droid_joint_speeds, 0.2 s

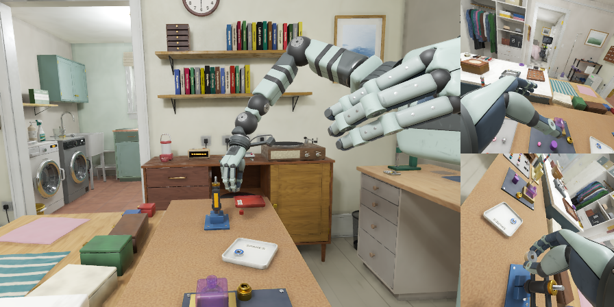R joints 144 50 -7 110 -4 -18 -89, 450 -324 127, 0 0 -100, 65 76 0, 19, tips 13 22 105, 20 54 105, 5 54 105, -9 36 48. L joints 130 103 68 143 39 6 -9, 419 220 331, 29 -83 -48, -95 -30 -4, 81, tips 13 10 103, 18 -89 104, 3 -89 105, -11 -90 102. Torso joints 781. Base. Camera 593 450 338, -17 -98 -14, -99 17 -2

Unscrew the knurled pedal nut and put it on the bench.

[-0.19, 0.10, 0.03, 0.42, -0.04, 0.94, 0.40, 0.96, 0.000, 0.000, 0.000, 0.000, 0.000, 0.000, 0.000, 0.000, 0.000, 0.000, 0.000, 0.000, 0.00, -0.01, 0.01, -0.01, 0.01, -0.01, 0.01, 0.00, 0.000, 0.000, 0.000, 0.000, 0.000, 0.000, 0.000, 0.000, 0.000, 0.000, 0.000, 0.000, -0.003, 0.000, 0.000, 0.00]
